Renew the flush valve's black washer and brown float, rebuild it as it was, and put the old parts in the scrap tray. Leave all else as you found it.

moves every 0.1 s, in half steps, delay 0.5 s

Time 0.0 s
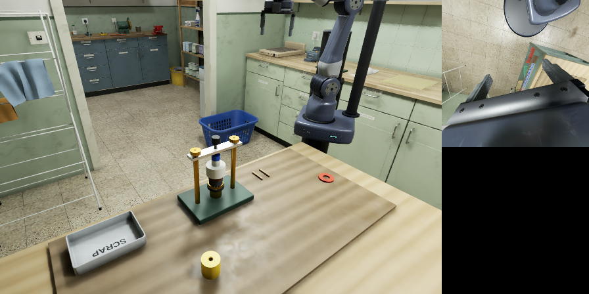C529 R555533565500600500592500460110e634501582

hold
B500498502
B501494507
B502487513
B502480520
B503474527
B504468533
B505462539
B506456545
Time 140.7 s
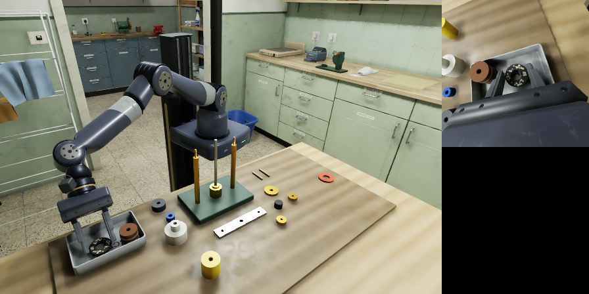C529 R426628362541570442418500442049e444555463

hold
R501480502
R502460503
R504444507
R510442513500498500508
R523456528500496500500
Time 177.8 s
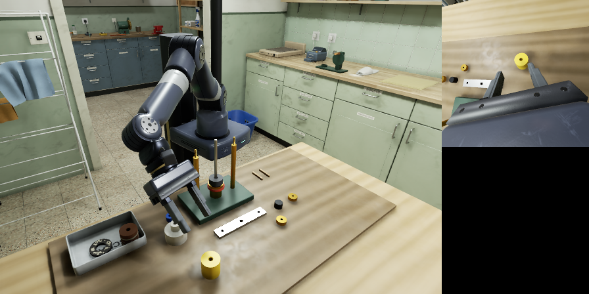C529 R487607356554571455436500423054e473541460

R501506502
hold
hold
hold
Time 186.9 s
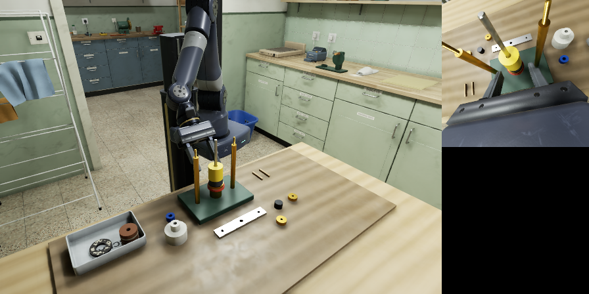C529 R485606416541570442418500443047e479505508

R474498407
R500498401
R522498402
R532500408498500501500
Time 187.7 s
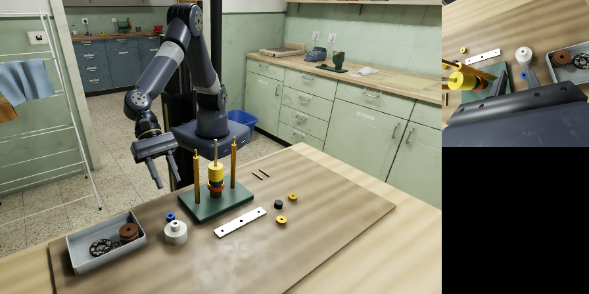C529 R464605387541571442418501443038e468518484

R503518498
hold
hold
hold
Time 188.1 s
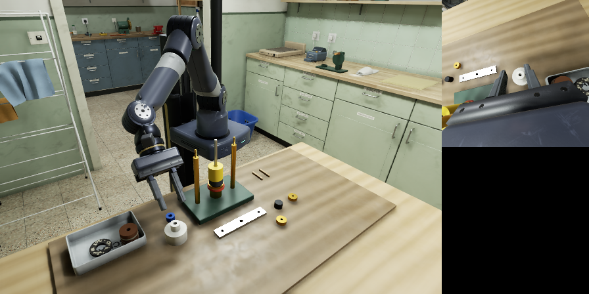C529 R470608372541571442418500442038e469525475

hold
hold
hold
R499498503
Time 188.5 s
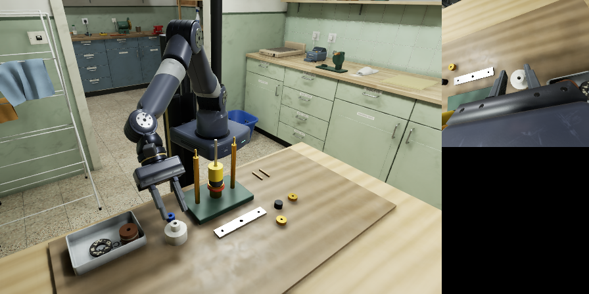C529 R470611371541571442418500443038e469526474

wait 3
R501510502
R501524502
R499536503
R499540503
R499534503
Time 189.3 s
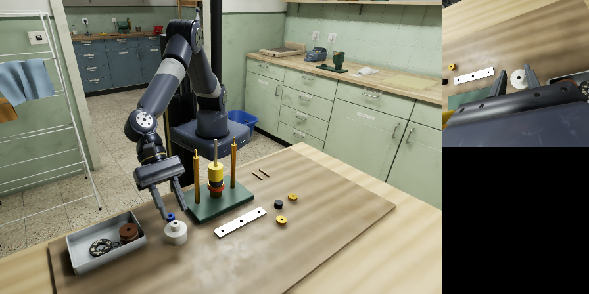C529 R470611372541571442418500443038e469525474

R501520502
R501508502
hold
hold
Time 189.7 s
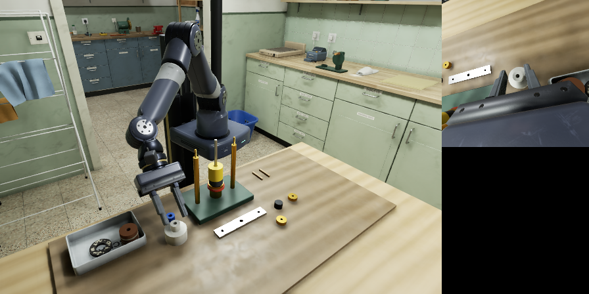C529 R470619372541571442418500443038e468528472

R501498502500500500479
hold
hold
hold
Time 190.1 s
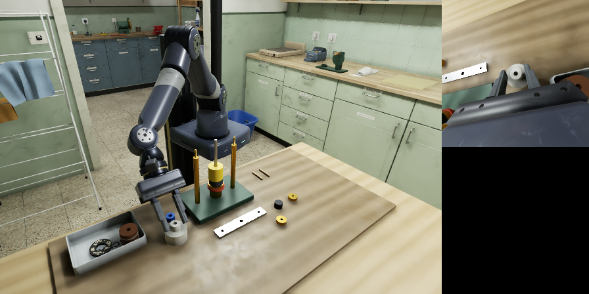C529 R470621372541571442418500443038e467529471

hold
hold
hold
hold
R500482500
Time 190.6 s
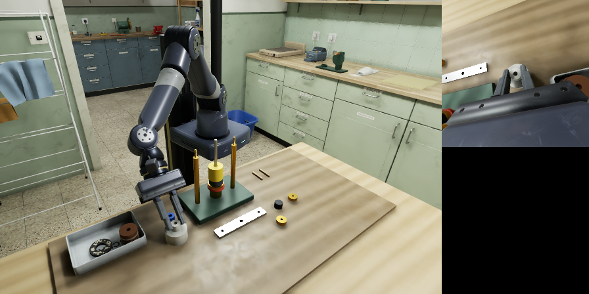C529 R470621372541571442418500443023e467529471

R501462502
R502434503
R504414507
R506400510
R508398514
R510398517
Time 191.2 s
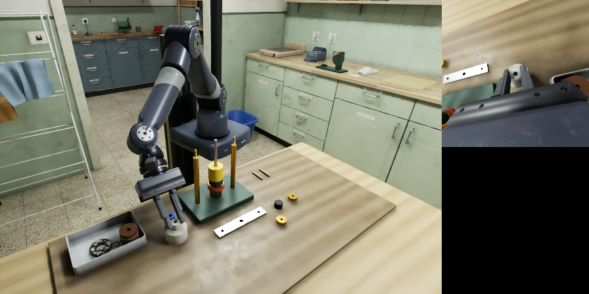C529 R470618372541571442418500443023e468528472

R514400520
R517406525
R519412528
R526416541
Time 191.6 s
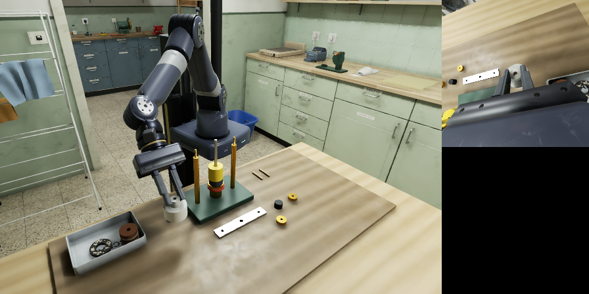C529 R471598374541571442418500443023e471520481

R535426553
R545444566
R551464577
R554482582
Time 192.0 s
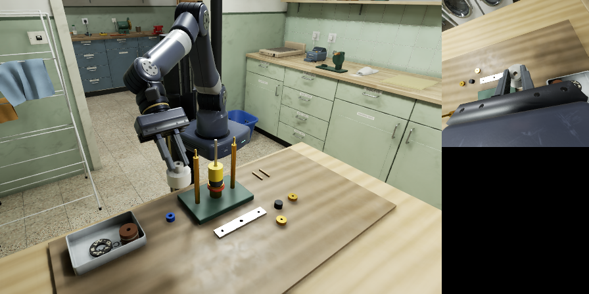C529 R475577379540571442418500443023e475513491

R553496580
R541506564
R530510545
R518520527
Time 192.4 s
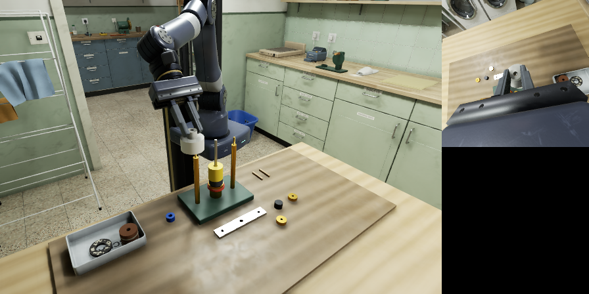C529 R484565392540570442418500443023e481505507

R509524511
R502516503
hold
hold
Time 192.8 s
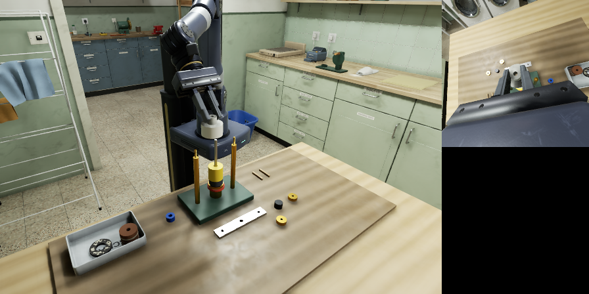C529 R493565406541570442418500443023e485502521

R500500500
hold
hold
hold
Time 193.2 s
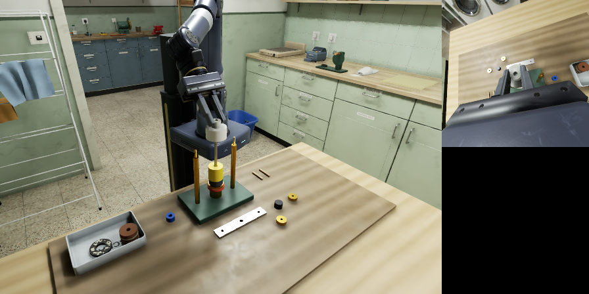C529 R494569408541571442418500443023e485502521

R500500500
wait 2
R500516500
R500532500
R500536500
R498532501
R499528503
R500524500
R500536500
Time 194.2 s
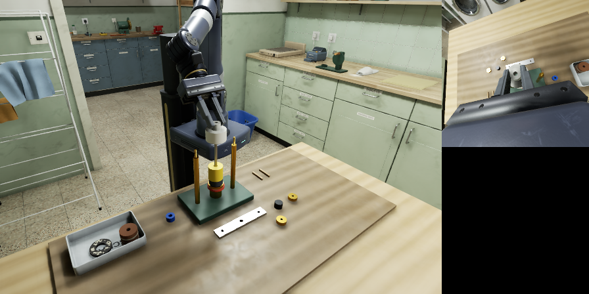C529 R494572408541571442418500442023e485502520

R500554500
R500566500
R501570502
R501554502
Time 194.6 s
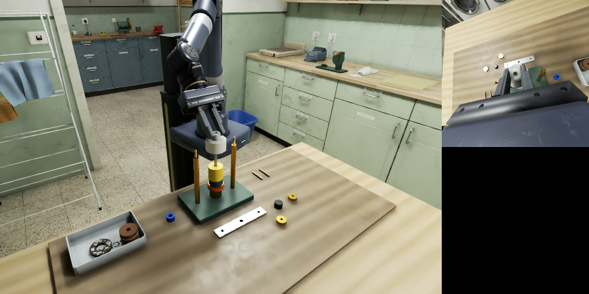C529 R494579408541571442418500442023e485502518

R501536502
R500518500
R500510500500500500515
hold
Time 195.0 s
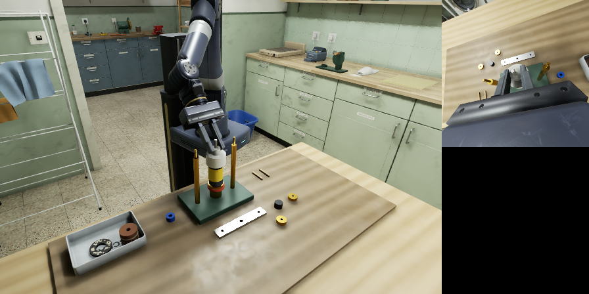C529 R494592408541570442418500443023e483504511

hold
hold
hold
hold
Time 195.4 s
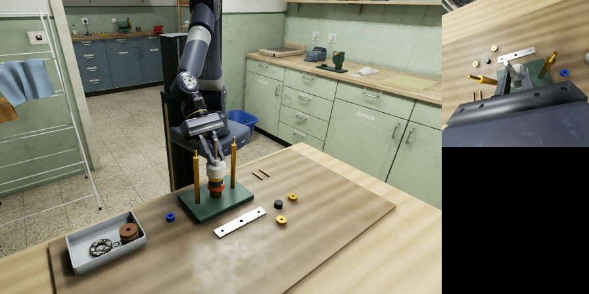C529 R494597408540571442418500443025e483505508

R490496515
R479494531
R465496543
R453500543
R448510526
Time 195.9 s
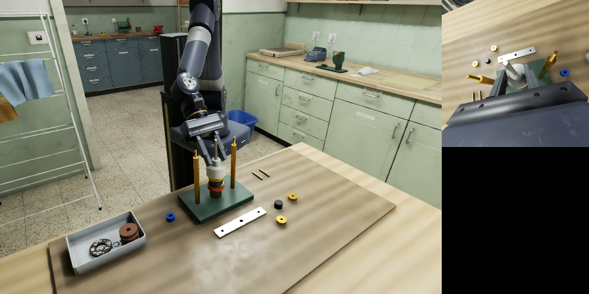C529 R494598408540571442418500443038e483505508

R447524501
R446536478
R446542462
R445544441
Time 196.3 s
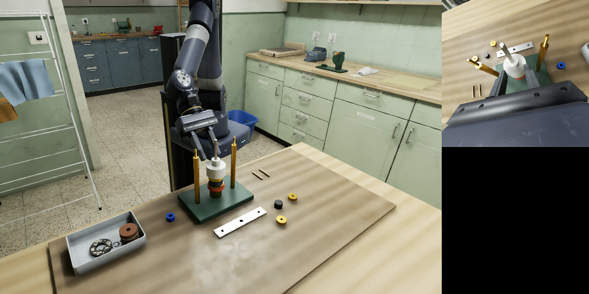C529 R487597416541570442418500443038e482503514

R448542426
R458536416
R469528414
R480526429
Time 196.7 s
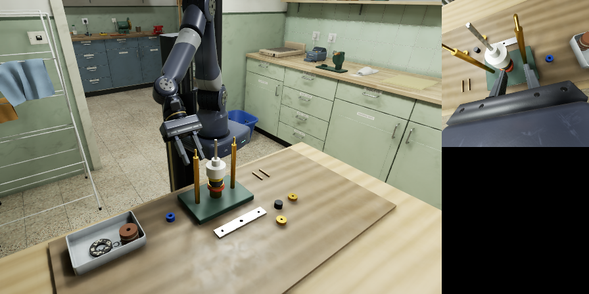C529 R475604412541570442418500442038e476506505

R489528449
R495530471
R497530488
R501518497
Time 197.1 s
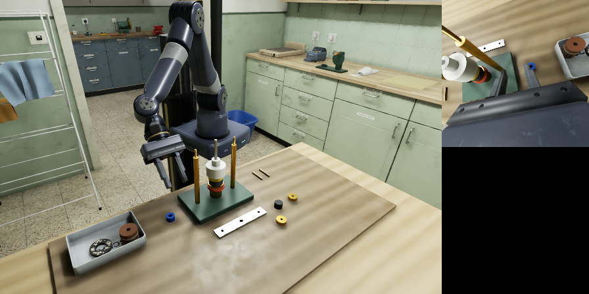C529 R466612395541571442418500442038e468516488

hold
hold
hold
hold
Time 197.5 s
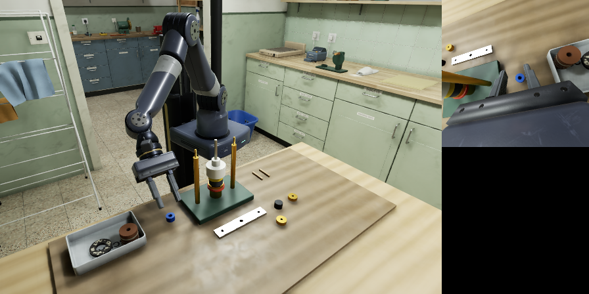C529 R464619387541571442418500442038e465522480

hold
hold
R499498503
hold
R501498502
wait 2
R501510502
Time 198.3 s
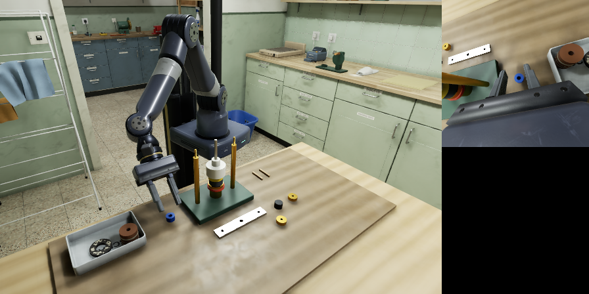C529 R464620387540571442418500443038e465522480

R501522502
R500532500
R500536500
R498530501
R499520503
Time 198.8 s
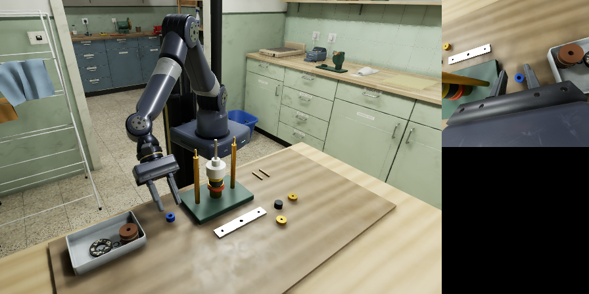C529 R464621387540571442418500443038e465522479

R501510502
hold
hold
R501498502500500500477
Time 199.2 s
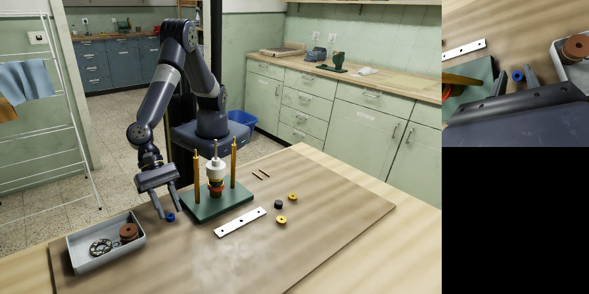C529 R464628387541571442418500443038e463526476

hold
hold
hold
hold
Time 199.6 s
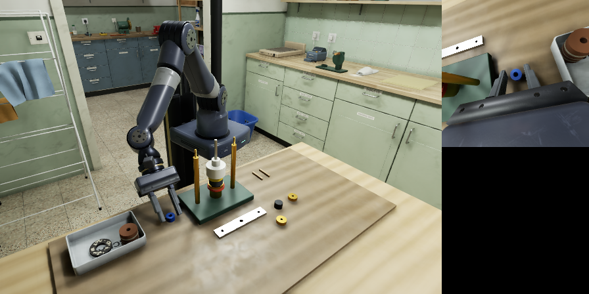C529 R464629387540571442418500443038e463526475

hold
hold
hold
R500482500
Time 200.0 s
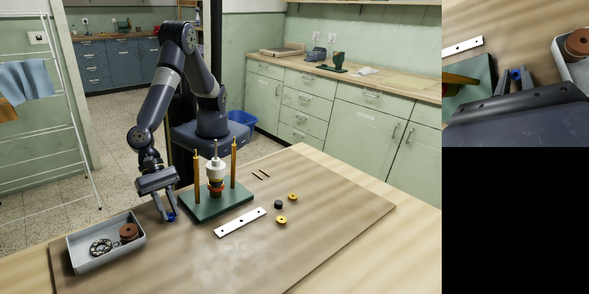C529 R464629387540571442418500443023e463526475

R501464502
R506440506
R511422507
R513408511
R513402511
R515402510
R515404510
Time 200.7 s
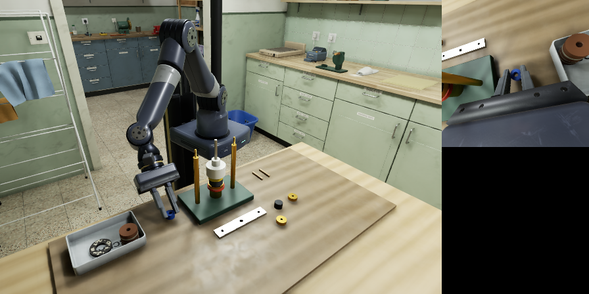C529 R464624387540571442418500443023e465523479

R520400514
R526404517
R534412522
R542422529
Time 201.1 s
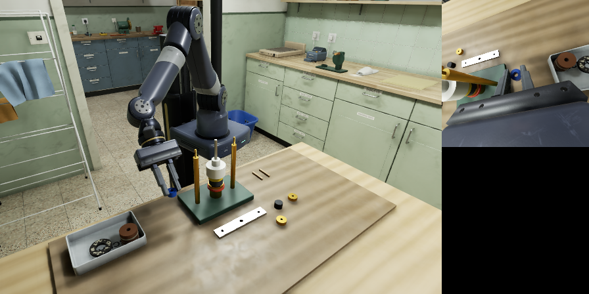C529 R467604389540571442418500443023e470514490

R551442535
R558464540
R563484542
R564496544
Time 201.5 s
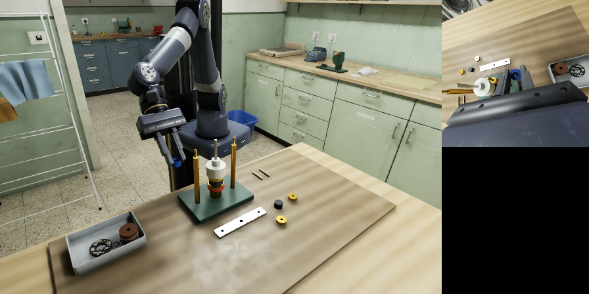C529 R471583393540571442418500443023e476508501

R553504536
R539512528
R523520517
R511524507
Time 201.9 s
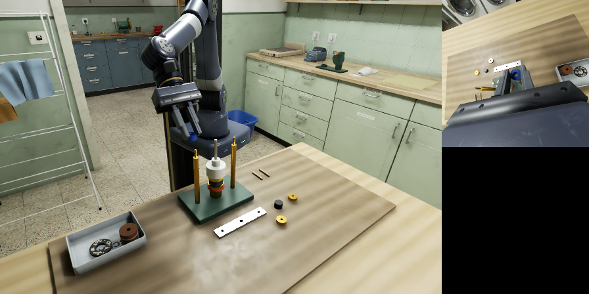C529 R483572400540571442418500443023e482503513

R503516501
hold
hold
hold
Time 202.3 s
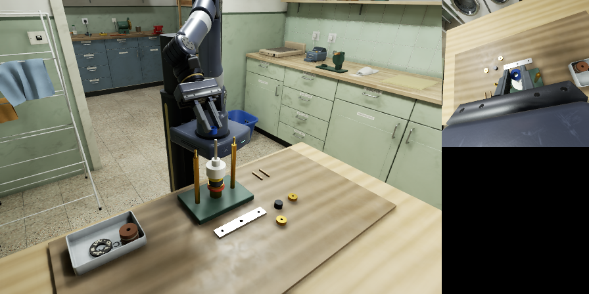C529 R494573407540571442418500443023e485502519

R500506500
R500514500
R501518502
R501514502
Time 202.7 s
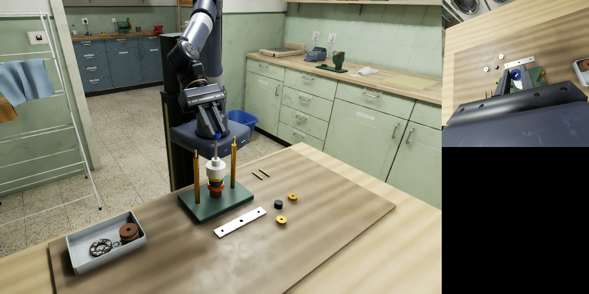C529 R494576408541571442418500443023e485502519

R500508500
hold
hold
hold
R500514500
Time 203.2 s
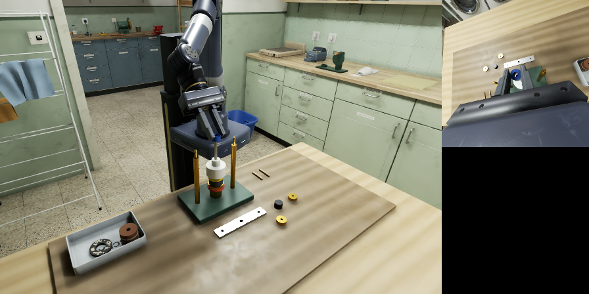C529 R494579408540571442418500443023e485502518

R500530500
R501546502
R499552503
R500542500
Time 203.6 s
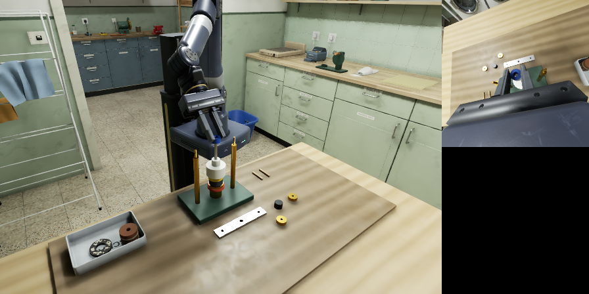C529 R494580408541571442418500443023e484502517

R500530500
R501516502
R501508502500500500515
hold
